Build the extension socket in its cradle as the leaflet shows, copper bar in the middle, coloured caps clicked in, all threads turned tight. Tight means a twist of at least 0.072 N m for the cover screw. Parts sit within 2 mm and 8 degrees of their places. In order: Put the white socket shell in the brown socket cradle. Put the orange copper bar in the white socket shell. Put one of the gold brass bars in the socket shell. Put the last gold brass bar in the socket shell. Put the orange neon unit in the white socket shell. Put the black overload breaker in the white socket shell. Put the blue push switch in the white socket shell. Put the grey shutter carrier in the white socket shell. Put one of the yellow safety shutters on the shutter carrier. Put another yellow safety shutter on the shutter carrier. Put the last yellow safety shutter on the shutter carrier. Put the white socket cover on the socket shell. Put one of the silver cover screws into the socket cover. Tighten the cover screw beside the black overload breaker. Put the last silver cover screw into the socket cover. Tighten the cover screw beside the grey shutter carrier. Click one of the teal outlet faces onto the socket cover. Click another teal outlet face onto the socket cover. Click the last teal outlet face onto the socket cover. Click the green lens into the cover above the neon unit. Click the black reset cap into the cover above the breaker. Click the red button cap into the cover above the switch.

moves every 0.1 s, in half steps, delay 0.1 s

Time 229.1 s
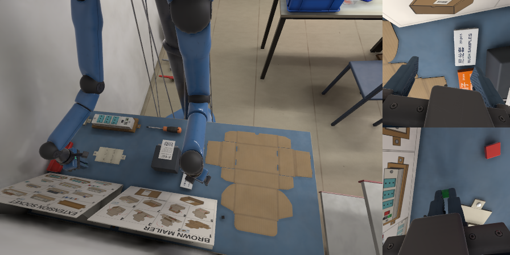C563 R339722314500600500468500595011e375654386 L483706292500600500413500550094e490669369

R540448551500474500500
R553456567502468499500
R559472575502464499500
R560484577502464499500
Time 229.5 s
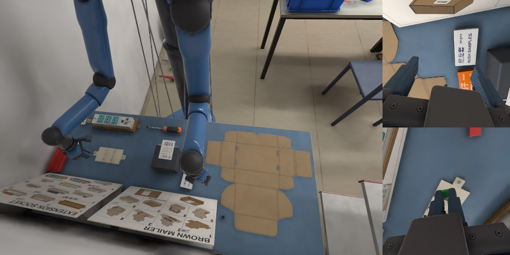C563 R349713328500600499448500585011e383663400 L483706292500600500413500550094e490669368

R562494579502464499500
R563500581500464500500
R563502581500464500500
R562500579502464499500
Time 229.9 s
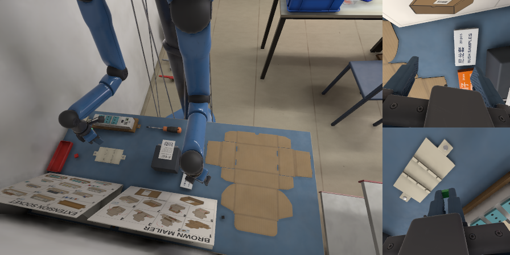C563 R363712345500600499427500568011e392668418 L483706292500600500413500550094e490669368

R563500581502464499500
R562502579501464498500
R562502579499464498500
R560500577500464500500
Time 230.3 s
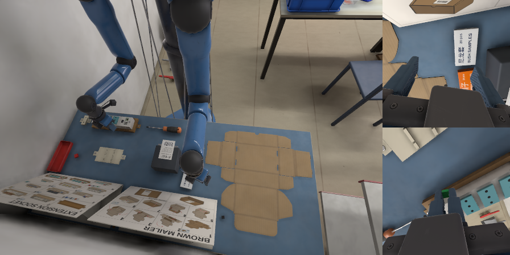C563 R376712363500600500411500545011e400669438 L483706292500600500413500550094e490669368

R553500567502466499500
R543500553502466499500
R528504536500470500500
R516508523499478498500
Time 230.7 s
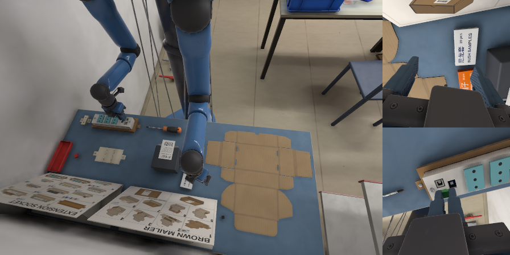C563 R386712375500600500402500522011e402667452 L483706292500600500413500550094e490669369

R509506510499488498500
hold
hold
hold
R500508500
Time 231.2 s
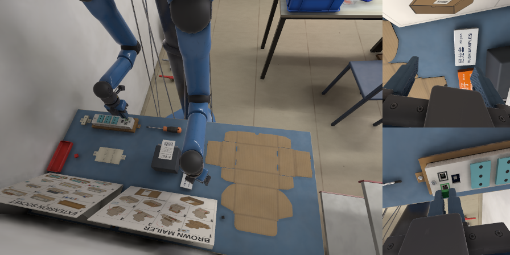C563 R387713376500600500401500516011e402666454 L483706292500600500413500550094e490669369

R500516500
R500518500
R500514500
R500510500
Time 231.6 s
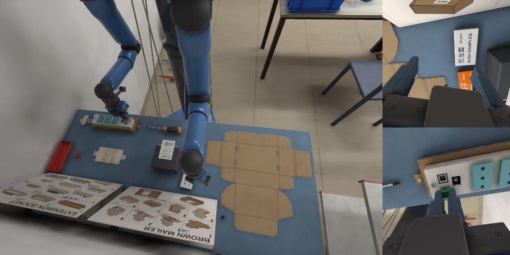C563 R387716376500600500401500516011e402666454 L483706292500600500413500550094e490669369

R500510500
R500514500501500502500
R500520500
R500526500
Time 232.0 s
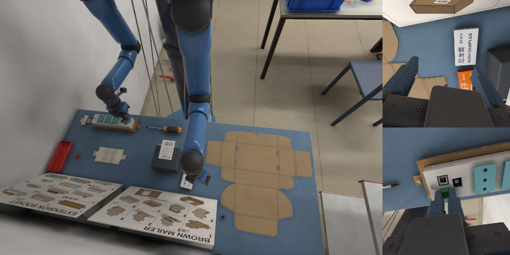C563 R387717376499600499401500516011e402666454 L483706292500600500413500550094e490669369

R498532501
hold
R498528501
R498520501
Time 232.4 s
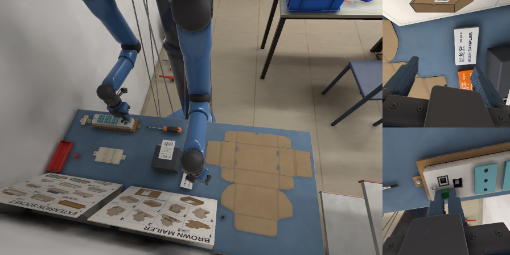C563 R387718376499600499401500516011e402666455 L484706292500600500413500550094e490669369

R498512501
R498504501
R498498501
R498492501
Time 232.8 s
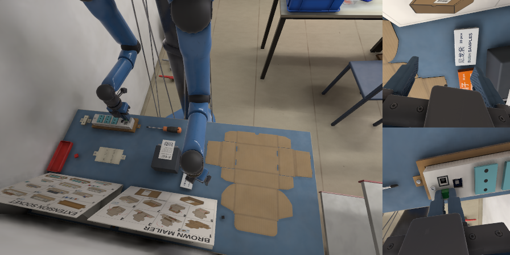C563 R387718376500600500401500516011e402666454 L483707292500600500413500550094e490669368

R498490501
R500492500
hold
hold
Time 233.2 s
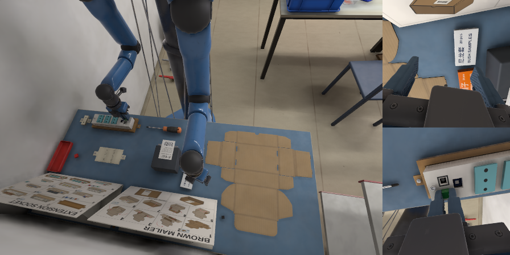C563 R387717376500600500401500516011e402666454 L483706292500600500413500550094e490669368

hold
R500504500
R501510502
hold
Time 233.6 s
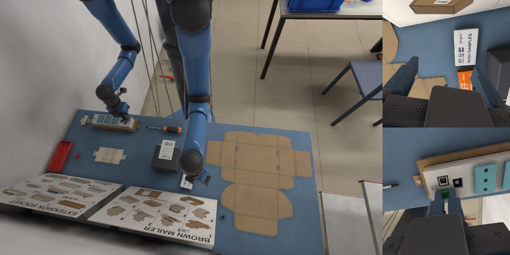C563 R387718376500600500401500516011e402666454 L483706292500600500413500550094e490669368

hold
R500500500
hold
hold
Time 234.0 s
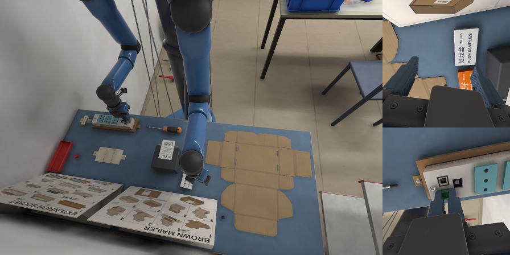C563 R387718376500600500401500516011e402666455 L483706292500600500413500550094e490669369

R500500500500500500510
R500500500500500500506
hold
hold
hold
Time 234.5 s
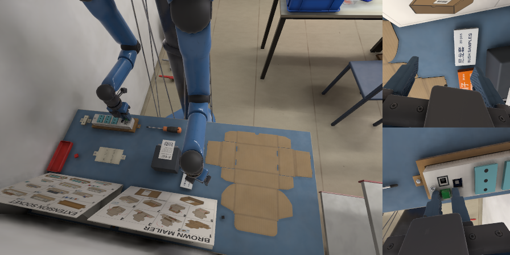C563 R387718376500600500401500516021e402666455 L483706292500600500413500550094e490669369

hold
hold
hold
R500486500 L505492495500500500460
R499470502 L511484485500500500460
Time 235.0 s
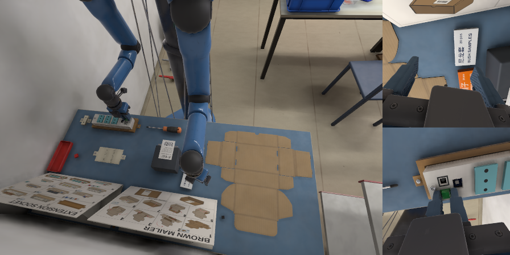C563 R387717376500600500401500516017e402666454 L483706291500600500413500550094e490669368

R489456507 L524484467500500500460
R478448512 L536488449500502500460
R462448520 L545488434495512503460
R447456528 L549486425489524507468
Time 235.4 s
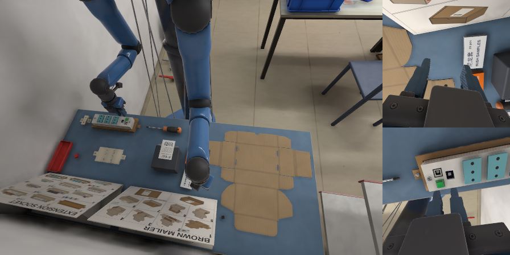C563 R382706379500600499401500516017e404666454 L491703281499600499415499553041e491667358

R446472531 L550486423484536510500
R453486527 L548486423483544515500
R466498519 L546492424484546517500
R478506512 L547496426484546519500
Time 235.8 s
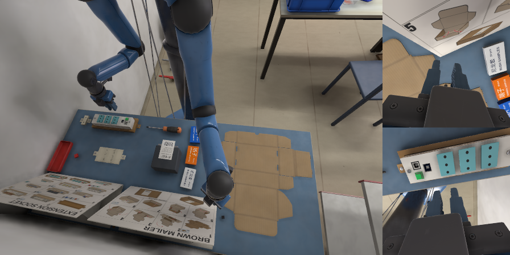C563 R372702384500600499401500516017e409666452 L501700264486598490436499577023e496664346

R489506507 L539498436484548519500
L530498449487546520500
L520502466490538517500
L511504480493530514500
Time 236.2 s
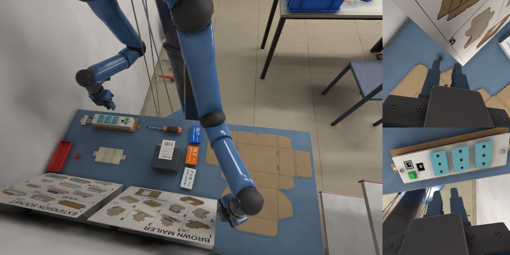C563 R371703385500600500401500516017e410666452 L508700253468594488464500593023e504658335

L504502491496518507500
L501500498
hold
hold
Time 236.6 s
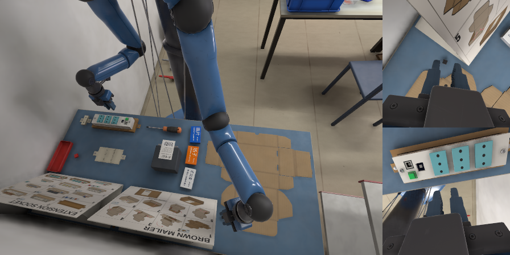C563 R371703385500600500401500516017e410666452 L509701251464593489472500596023e505657333

L502506501501502498500
L505516503503506495500
L505532503502510493500
L503550503502512493500
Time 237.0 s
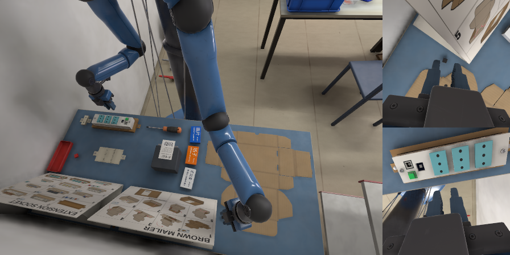C563 R371703385500600500401500516017e410666452 L510705252466594492476500597023e505657332

L502564501502512491500
L502570501502512491500
L503566503502512491500
L503558503499512490500
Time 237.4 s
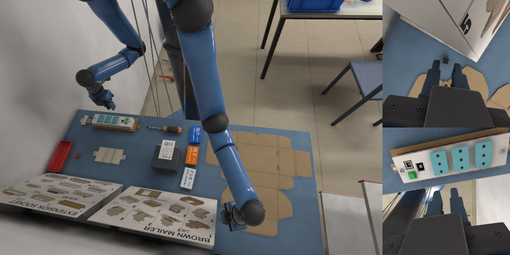C563 R371703385500600500401500516017e410666452 L510719252472596497485499599023e504656330

L502546501500510492500
L502536501500508494500
L502524499
L500514500
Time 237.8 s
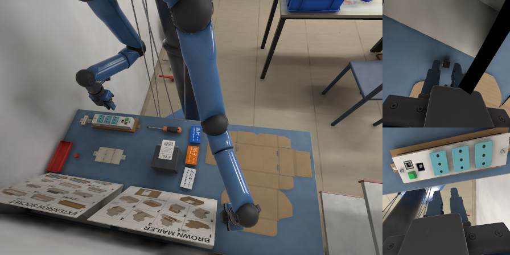C563 R371703385500600500401500516017e410666452 L511728252476597499491499600023e504655329

L500506500
hold
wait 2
L500500500500500500497
hold
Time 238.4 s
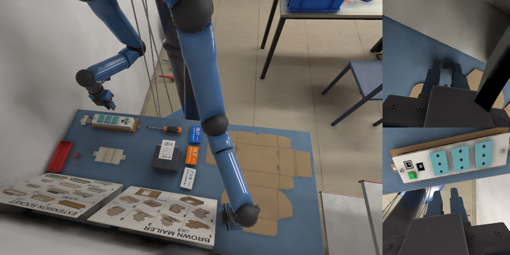C563 R371703385500600500401500516017e410666452 L511729252476597498491500600023e504655329

hold
hold
L500498500500500500497
hold
L500500500500500500497
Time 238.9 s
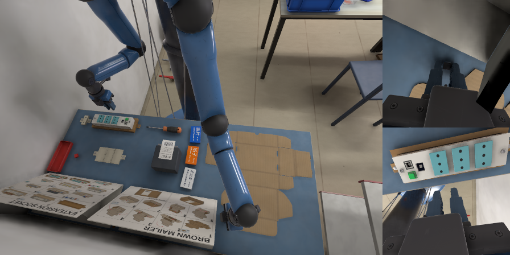C563 R371703385500600500401500516017e410666452 L511729252476597498491500600017e504655329

hold
L501500502500500500497
hold
L500500500500500500497
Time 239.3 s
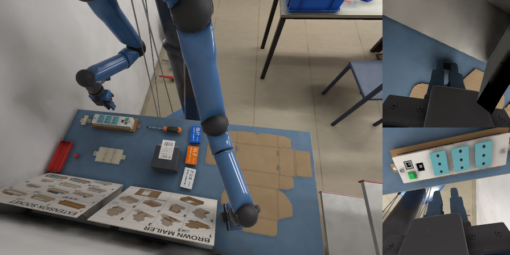C563 R371703385500600500401500516017e410666452 L511729252476597498491500600012e504655329

hold
L500490500
L500472500
L499452502
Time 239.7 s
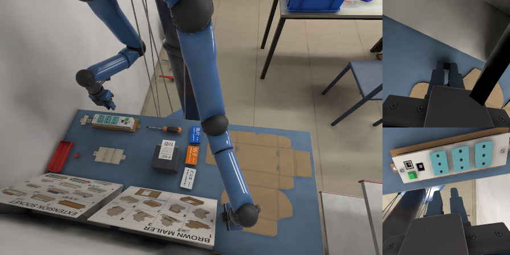C563 R371703385500600500401500516017e410666452 L511726252476597498491500600012e504655329

L498432509
L494424526
L488428555500502500500
L481438577500504500500
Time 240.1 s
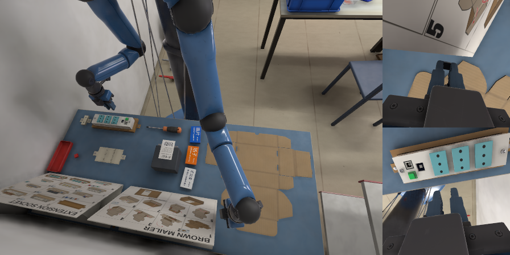C563 R371703385500600500401500516017e410666452 L509711258476597498492500600012e502659337

L476450591501506502500
L471464596502506501500
L466482598502506499500
L457498596500506500500
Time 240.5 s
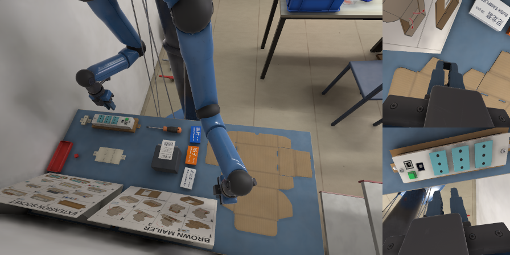C563 R371703385500600500401500516017e410666452 L503703279477597499496500600012e497666354

L448508594501506502500
L438510587502506501500
L427508577502506501500
L418504565501506502500
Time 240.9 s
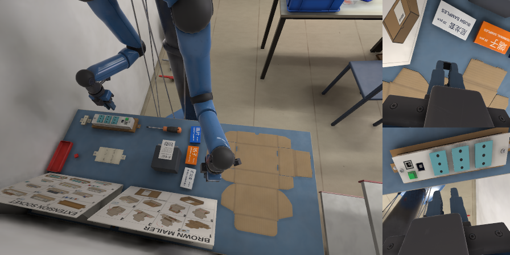C563 R371703385500600500401500516017e410666452 L490704298476597500500500600012e491669373

L410502550501506502500
L402500538500506500500
L398500529500506500500
L394500522501506502500
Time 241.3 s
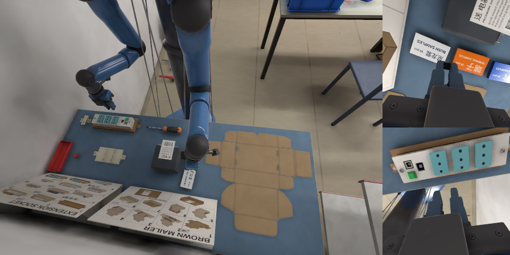C563 R371703385500600500401500516017e410666452 L469704307477597501505500600012e491669383

L392500514
L393500511501504502500
L393500511501506502500
L391498512501506502500
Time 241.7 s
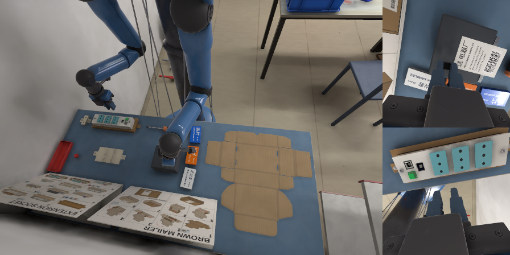C563 R371703385500600500401500516017e410666452 L446705310477597502508500600012e492669379

L392496514501506502500
L394500515501506502500
L397508519501506502500
L406528519501506502500
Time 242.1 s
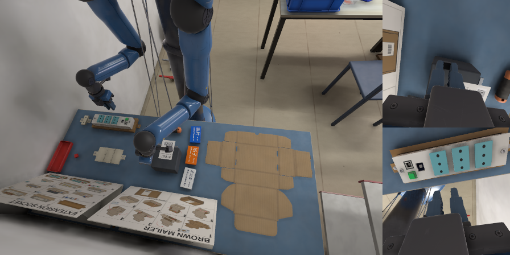C563 R371703385500600500401500516017e410666452 L423705314477597503513500599012e486669371

L418556517501504502500
L441570513501504502500
L472572505500504500500
L492560500
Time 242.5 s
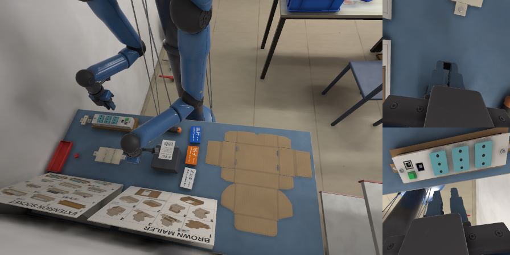C563 R371703385500600500401500516017e410666452 L411719317477597504516499599012e482669369

L498542499499502502500
L499526498
hold
hold
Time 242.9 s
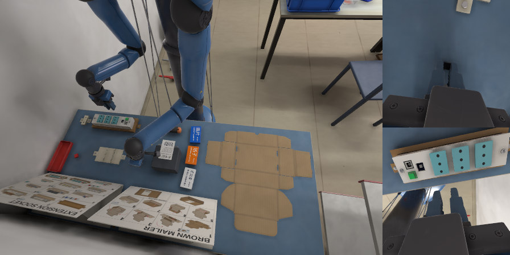C563 R371703385500600500401500516017e410666452 L411725317476597504517500598012e483669369

hold
hold
L500508500
L500518500
L500518500
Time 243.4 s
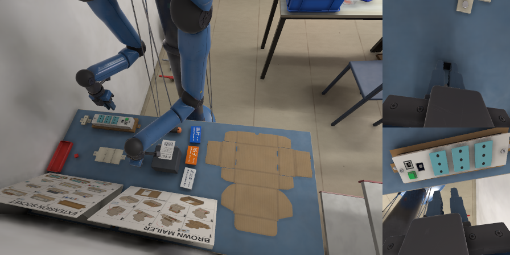C563 R371703385500600500401500516017e410666452 L410727317476597504517500598012e483669369

L500512500
L500506500
hold
hold
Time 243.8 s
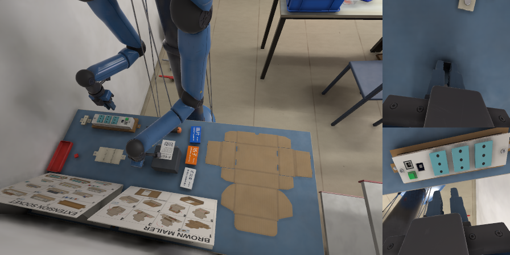C563 R371703385500600500401500516017e410666452 L410729317476597504517500598012e483669369

L501500502500500500512
hold
hold
hold
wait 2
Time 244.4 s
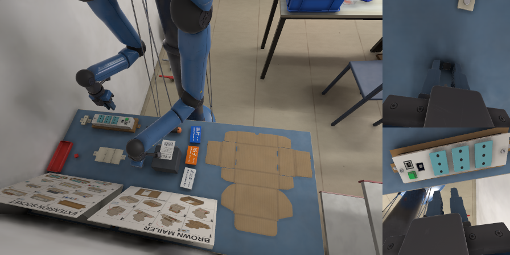C563 R371703385500600500401500516017e410666452 L410729317476597504517500598024e483669369

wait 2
R508502483500500500507 L500480500
R518506466 L504458499
R526512450 L516440498499500498500
R533514436 L532432496500500494500
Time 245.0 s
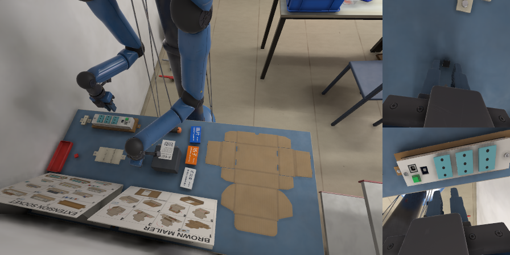C563 R373704380500600500401500516017e405667449 L411723317476597504517500598024e483669370

R539516421 L557430495500500492500
R546518414 L581436495500500492500
R548520409 L597450493500500492500
R548518409 L608464492499500490500
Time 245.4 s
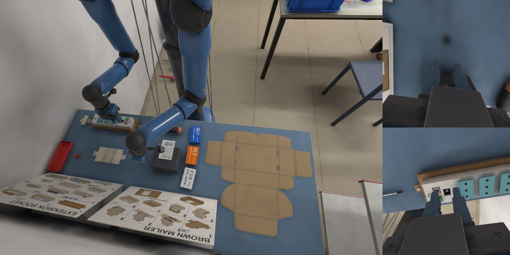C563 R382708363499600500401499516024e398669436 L425708316481598503517500599024e488669373

R548518409 L611480491497500490500
R548520409 L613494491497500490500
R547520409 L616500492499500490500
R547518409 L614500493499500490500
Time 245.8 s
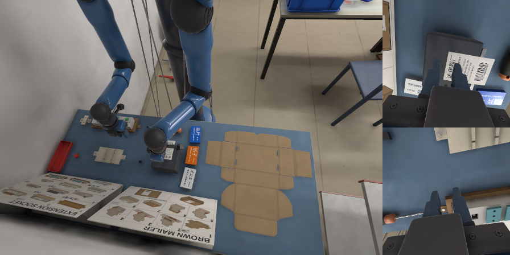C563 R393713343499600500401499516024e397669419 L449704314487599502517500599024e493669381

R547518409 L614500493499500488500
R545518412 L611498491497500488500
R540516423 L599498493497500490500
R531512438 L581502495499500490500
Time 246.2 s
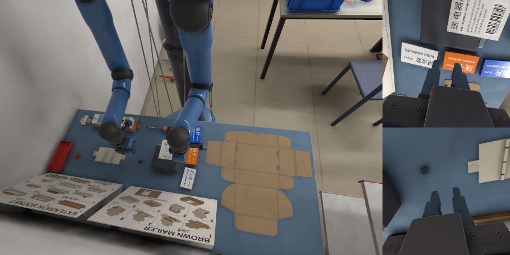C563 R404717323500600500401499516024e399664401 L473704312494600501517500599024e492669387

R521510455 L557506497499500490500
R513506470 L536508497498500492500
R507502486 L518504497
hold
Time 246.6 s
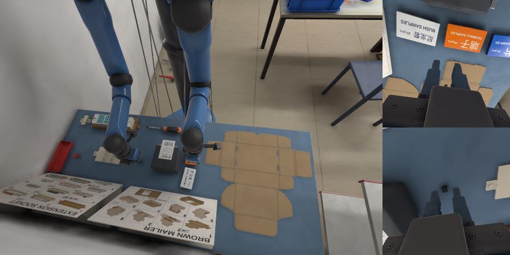C563 R408719314500600500401500516024e401662394 L484705312499600500517500599024e492669388

L501500502
hold
R500502500 L500500500
R500516500
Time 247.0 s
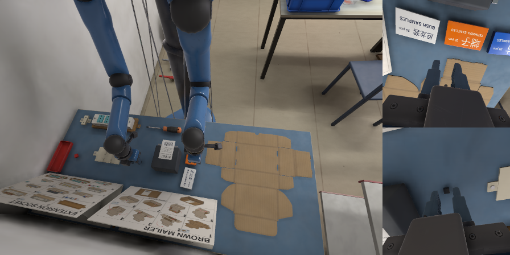C563 R408719314500600500401500516024e401662394 L485705312500600500517500599024e492668388

R500528500500502500500
R500536500502504499500
R500536500
R500526500500502500500
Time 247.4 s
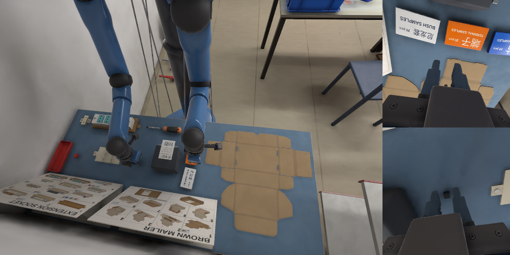C563 R408726314500600501402500518024e401661393 L485705312500600500517500599024e492668388

R500516500
hold
hold
hold
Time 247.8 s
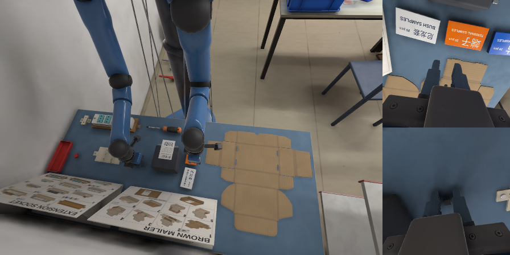C563 R408729314500600501402500519024e401661393 L485705312500600500517500599024e492668388

R500500500
R500500500500500500476
hold
hold
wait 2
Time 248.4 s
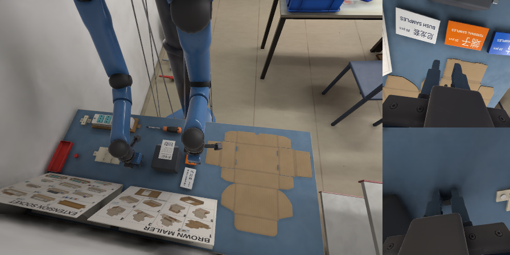C563 R408729314500600501402500519012e401661393 L485705312500600500517500599024e492669388

hold
R500498500
R501484502
R498466507
R491452521
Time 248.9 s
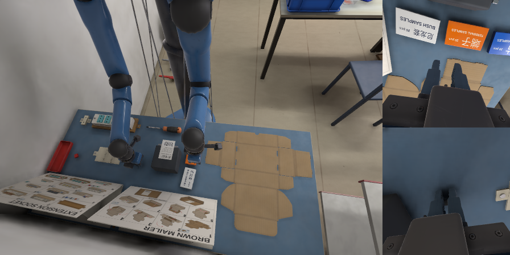C563 R408726314500600500402500519011e401662394 L485705312500600500517500599024e492668388

R483448539
R474450559500498500500
R468458575
R465470586
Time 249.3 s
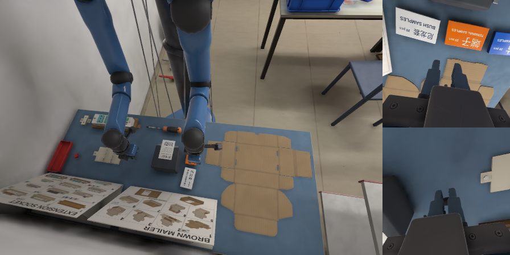C563 R404715324500600500402500518011e399666406 L485705312500600500517500599024e492669388

R462482591
R460494591
R460500591
R460500591500498500500
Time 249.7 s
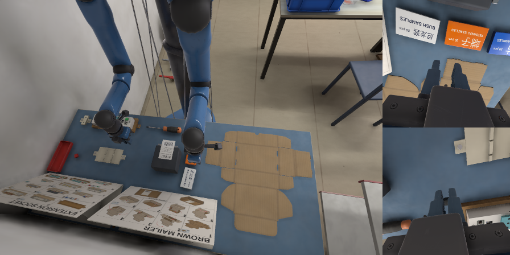C563 R395712344500600500402500518011e397669424 L485705312500600500517500599024e492669388

R461500589
R468500577
R474502560502498501500
R482504542
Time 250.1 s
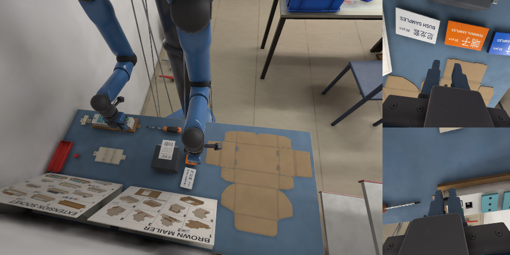C563 R388712362501600499401501517011e399669440 L485705312500600500517500599024e492669388

R488508526
R493506512
hold
hold
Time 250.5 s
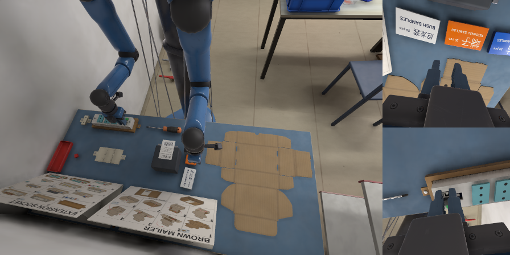C563 R385713366500600500401500516011e400668444 L485705312500600500517500599024e492669388

hold
R502508501
R501516502
R500518500
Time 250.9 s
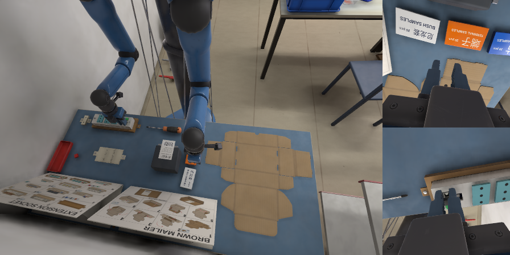C563 R385715367500600500401500516011e400668444 L485705312500600500517500599024e492669388

R500516500
R500512500
R500506500
R500504500
